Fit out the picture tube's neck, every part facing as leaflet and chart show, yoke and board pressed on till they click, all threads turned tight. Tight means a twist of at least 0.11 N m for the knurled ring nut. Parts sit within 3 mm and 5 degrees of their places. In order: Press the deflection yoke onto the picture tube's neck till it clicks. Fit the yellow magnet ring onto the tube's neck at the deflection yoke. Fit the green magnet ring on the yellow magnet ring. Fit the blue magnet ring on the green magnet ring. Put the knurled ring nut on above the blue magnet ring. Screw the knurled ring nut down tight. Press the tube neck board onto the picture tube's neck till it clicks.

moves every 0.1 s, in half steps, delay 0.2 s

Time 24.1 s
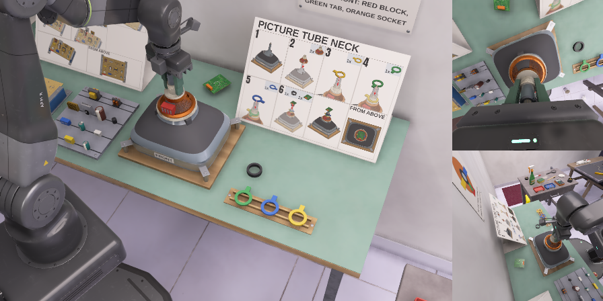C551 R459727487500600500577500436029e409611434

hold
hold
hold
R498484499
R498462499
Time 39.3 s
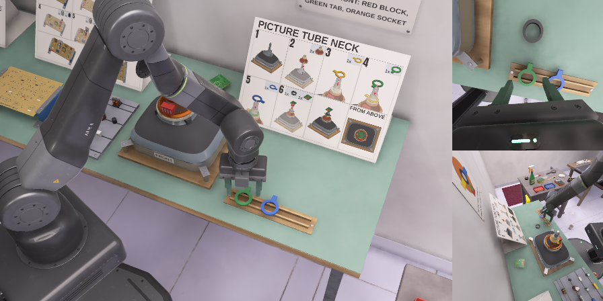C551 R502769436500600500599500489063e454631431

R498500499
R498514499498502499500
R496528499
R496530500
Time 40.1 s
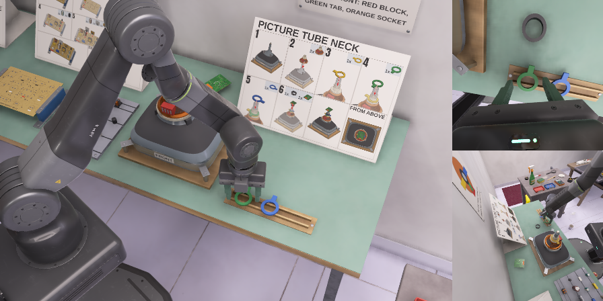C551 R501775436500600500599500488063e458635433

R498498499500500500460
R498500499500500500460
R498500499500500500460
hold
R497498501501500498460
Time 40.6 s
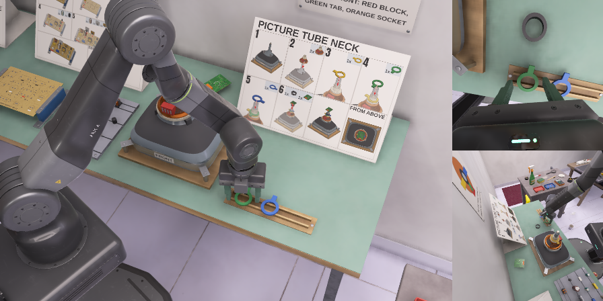C551 R501776436500600500599500488052e458635433

R497498501501500498490
R498498499500500500490
R500498500500500500490
hold
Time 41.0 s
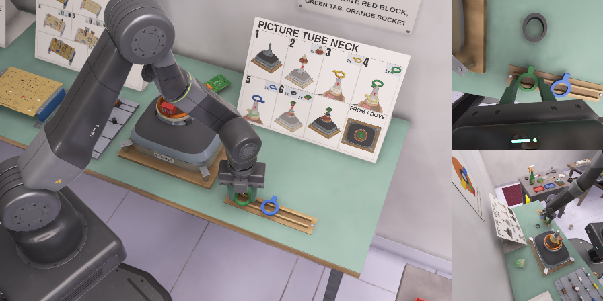C551 R501775436500600500599500488044e458635433

hold
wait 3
R498482499500502500500
R497462501500506500500
R491438505500524500500
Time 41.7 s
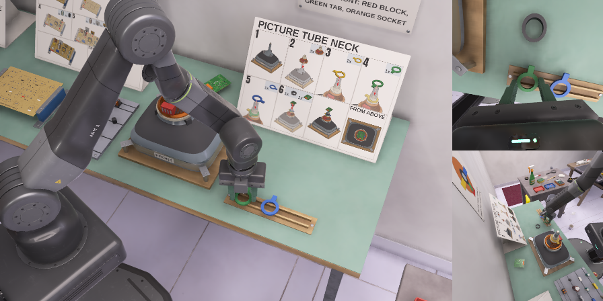C551 R501774436500600500599500488044e457634432

R487424512500544500500
R482416519500560500500
R480418524500570500500
R477424525500572500500
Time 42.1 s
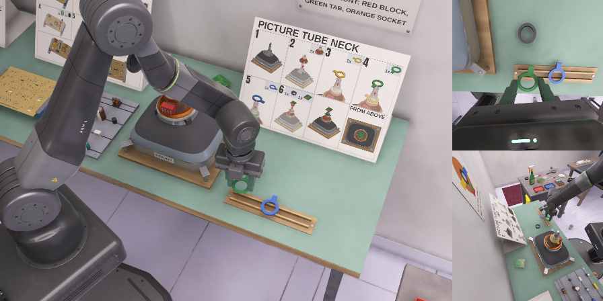C551 R499759438501600500591500459044e446624429

R477430525499572502500
R477434525501574503500
R476436527502574501500
R476438527500572500500
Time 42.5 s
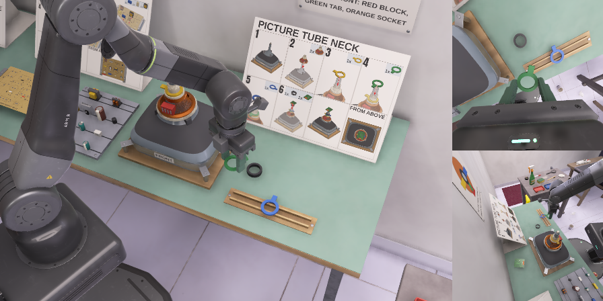C551 R495743444500600500556500417044e434617426

R476442527500572500500
R476444529500572500500
R473446530500574500500
R472448532500574500500
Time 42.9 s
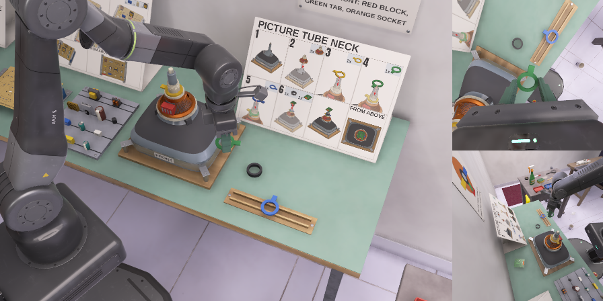C551 R490731450500600500505500400044e424612424

R472450534500572500500
R469452535502572501500
R466454536502574501500
R465456540500574500500
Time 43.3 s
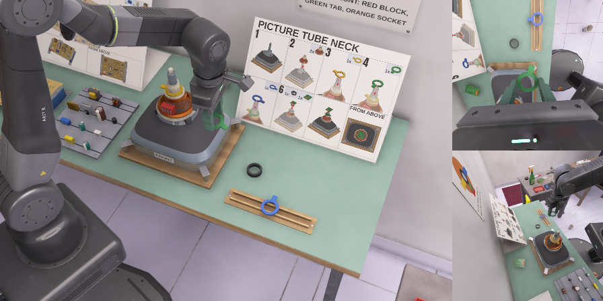C551 R483720457500600500451500413044e416609422

R463458544500572500500
R459460548500572500500
R455464553500574500500
R450470560502574501500
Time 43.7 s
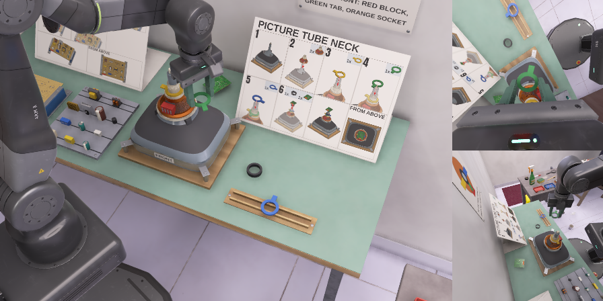C551 R475710467500600500413500451044e409607420

R445476564502570501500
R447484563500560500500
R452492556500546500500
R464498542502526501500
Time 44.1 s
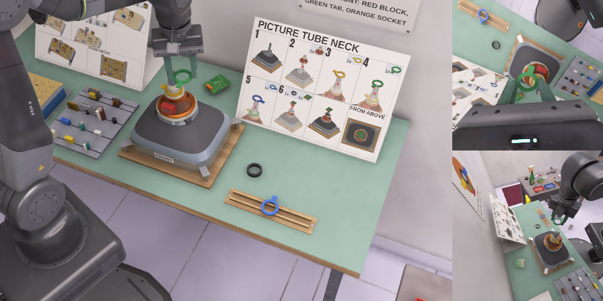C551 R464705481500600499400500500044e405607422

R476500527
R489500513
hold
hold
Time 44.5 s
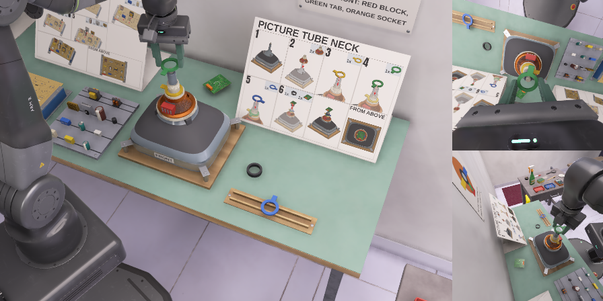C551 R459705487500600500401500512044e404607424

hold
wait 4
R501512498
R501526498
R498538499
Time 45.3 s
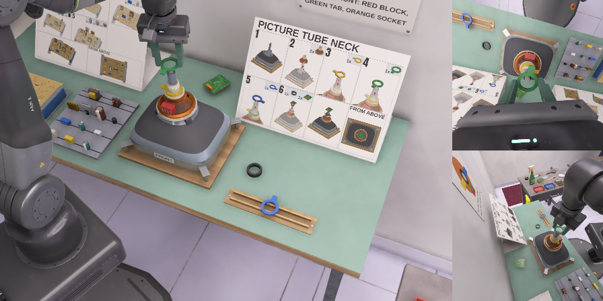C551 R459705487500600500401500511044e404607424

R498544499
R499544497
R499544497
R499544497
